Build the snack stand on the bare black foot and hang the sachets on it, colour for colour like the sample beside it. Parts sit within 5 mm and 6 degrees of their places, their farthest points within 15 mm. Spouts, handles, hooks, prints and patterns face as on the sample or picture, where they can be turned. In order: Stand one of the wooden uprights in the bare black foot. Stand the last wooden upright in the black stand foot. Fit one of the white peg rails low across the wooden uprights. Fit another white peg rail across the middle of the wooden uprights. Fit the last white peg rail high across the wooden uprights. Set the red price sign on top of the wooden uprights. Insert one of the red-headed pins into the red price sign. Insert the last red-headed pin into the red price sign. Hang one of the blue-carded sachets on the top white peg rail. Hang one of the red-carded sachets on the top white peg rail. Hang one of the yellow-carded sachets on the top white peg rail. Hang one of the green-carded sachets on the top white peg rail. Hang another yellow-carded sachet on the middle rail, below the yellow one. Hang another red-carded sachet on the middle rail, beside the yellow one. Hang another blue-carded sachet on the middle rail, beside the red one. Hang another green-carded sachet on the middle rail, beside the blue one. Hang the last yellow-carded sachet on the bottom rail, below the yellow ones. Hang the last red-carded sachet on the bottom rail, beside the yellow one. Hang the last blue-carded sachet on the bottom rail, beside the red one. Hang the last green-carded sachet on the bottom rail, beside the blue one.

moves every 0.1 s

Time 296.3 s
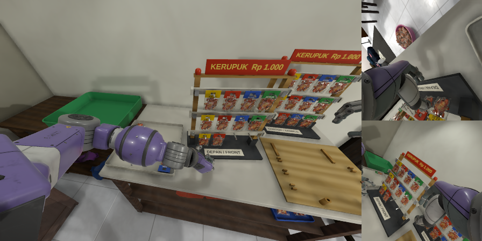C540 R616559315480591537455458579030t515524624i521569625m503569625r488570621e616551215 L526618331541540582450434556056t515489624i524417626m506418625r490460566e426563314 E529540

L476496498502523526500
L476495498502524526500
L476496498502524526500
L477497498502523526500
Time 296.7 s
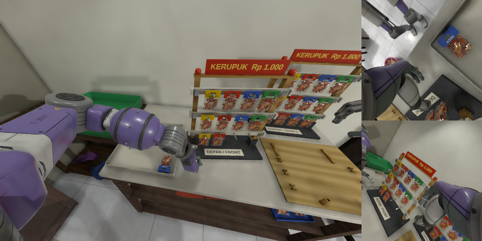C540 R616559315480591537455458579030t515524624i521569625m503569625r488570621e616551215 L516618329549554568499422563056t515489624i524417626m506418625r490460566e426550318 E529540

L477497498502523527500e512479509
L477498498502523527500e514480509
L476499498502524527500
L477500498503523526500
